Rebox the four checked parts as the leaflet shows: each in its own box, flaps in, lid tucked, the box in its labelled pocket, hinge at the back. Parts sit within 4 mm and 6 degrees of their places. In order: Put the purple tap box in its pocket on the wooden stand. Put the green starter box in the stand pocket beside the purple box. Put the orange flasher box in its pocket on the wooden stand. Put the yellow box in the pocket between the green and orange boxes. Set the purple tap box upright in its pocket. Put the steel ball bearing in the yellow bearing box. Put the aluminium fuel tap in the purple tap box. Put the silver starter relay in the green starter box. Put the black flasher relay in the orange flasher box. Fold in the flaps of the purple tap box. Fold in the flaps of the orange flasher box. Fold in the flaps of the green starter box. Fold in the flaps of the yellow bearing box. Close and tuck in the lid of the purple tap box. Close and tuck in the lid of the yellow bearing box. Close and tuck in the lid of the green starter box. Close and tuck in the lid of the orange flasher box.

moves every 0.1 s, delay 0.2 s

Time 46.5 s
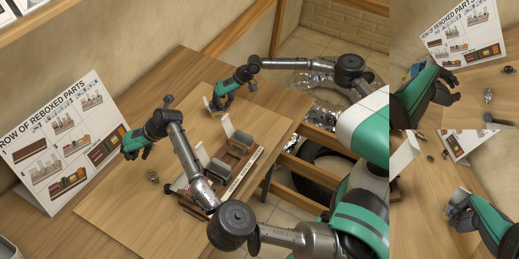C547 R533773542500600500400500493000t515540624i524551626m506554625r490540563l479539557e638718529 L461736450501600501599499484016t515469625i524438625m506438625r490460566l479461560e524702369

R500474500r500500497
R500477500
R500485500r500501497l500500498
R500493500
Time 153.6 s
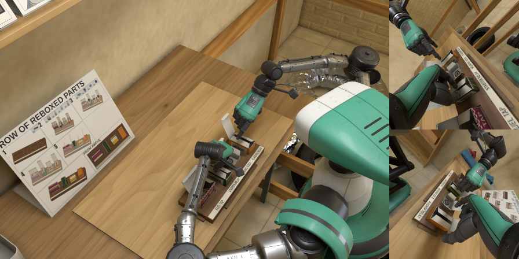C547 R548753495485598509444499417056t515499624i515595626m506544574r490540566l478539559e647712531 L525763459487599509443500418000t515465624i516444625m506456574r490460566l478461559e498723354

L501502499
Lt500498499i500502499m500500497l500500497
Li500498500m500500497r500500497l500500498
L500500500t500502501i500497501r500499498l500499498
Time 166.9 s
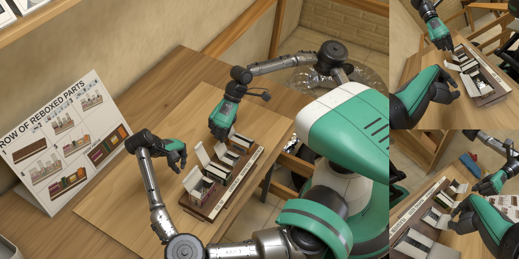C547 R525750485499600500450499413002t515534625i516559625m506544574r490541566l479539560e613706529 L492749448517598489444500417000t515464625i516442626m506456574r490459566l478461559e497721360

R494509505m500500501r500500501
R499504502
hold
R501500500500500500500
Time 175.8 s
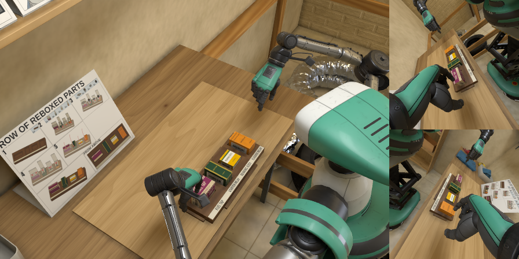C547 R566736509499600500436499423036t515512625i515582625m506544575r490541566l479539560e657714528 L501737411501600500451500413036t515488625i515418625m506456575r490459566l478461559e515719320

hold
hold
hold
hold
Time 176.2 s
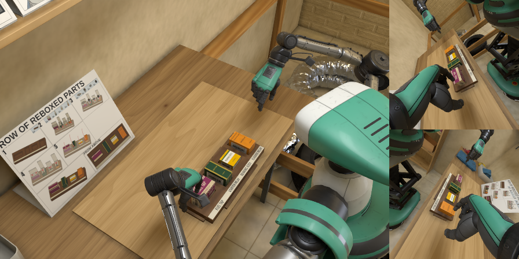C547 R566736509499600500436499423036t515512625i515582625m506544575r490541566l479539560e657714528 L501737412501600500451500413036t515488625i515418625m506456575r490459566l478461559e515719320

hold
hold
hold
hold
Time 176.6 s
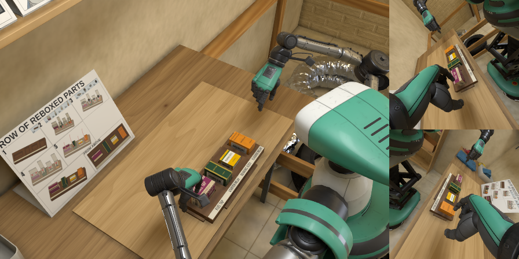C547 R566736509499600500436499423036t515512625i515582625m506544575r490541566l479539560e657714528 L501737412501600500451500413036t515488625i515418625m506456575r490459566l478461559e515719320

done
